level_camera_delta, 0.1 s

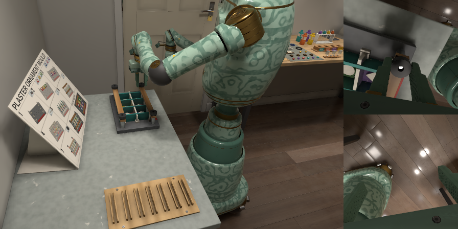R 39 688 1490, 0 100 0, 13 0 99, 110. L -98 596 1088, 1 100 0, 92 -1 39, 28. Base. Camera 679, 5 58 82, 100 -8 0

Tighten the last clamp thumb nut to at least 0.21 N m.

R500500500 L499499499500501500512 B500500500
